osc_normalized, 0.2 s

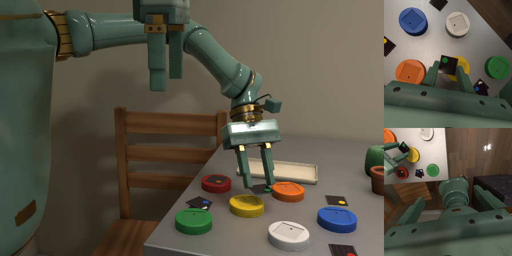R 412 -1 287, 0 0 -100, 0 -100 0, 110. L 557 175 56, 22 -45 -87, -90 -43 0, 39. Camera 528 -531 357, -14 95 -27, 99 15 0

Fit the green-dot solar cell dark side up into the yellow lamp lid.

[0.000, 0.000, 0.000, 0.000, 0.000, 0.000, -1.00, -0.136, 0.059, -0.037, -0.001, 0.003, -0.073, 0.48]
